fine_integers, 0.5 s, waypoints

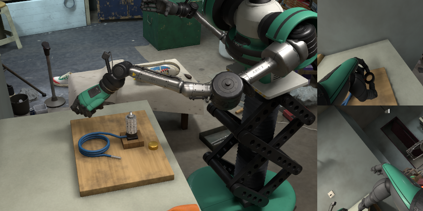R 267 -433 1093, 77 63 0, 59 -72 36, 96, tips 15 -12 123, 21 106 124, 4 106 125, -13 107 122, -28 104 102. L 688 -46 883, 2 -36 -93, -100 -5 0, 18, tips 17 -23 107, 18 -68 108, 7 -43 66, -10 -40 59, -21 -40 53. Base. Camera 920 1068 1583, -35 -78 -52, -91 41 0
26662,-43320,109304,-17964,-10416,-20427,9600,1493,-1201,12307,2112,10563,12425,394,10632,12533,-1255,10667,12163,-2815,10435,10223,68849,-4647,88323,20753,-19780,3859,1762,1729,-2331,10686,1777,-6839,10796,665,-4347,6612,-967,-4000,5890,-2141,-4025,5343,0,0,0

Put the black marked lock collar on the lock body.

26647,-43319,109335,-17973,-10421,-20427,9600,1492,-1201,12307,2112,10562,12425,393,10631,12533,-1256,10666,12164,-2815,10434,10224,64183,-377,91323,24557,-15669,4482,320,1791,-3179,10412,1914,-5845,10401,666,-4451,6257,-969,-4138,5657,-2133,-4119,5205,2,-60,0
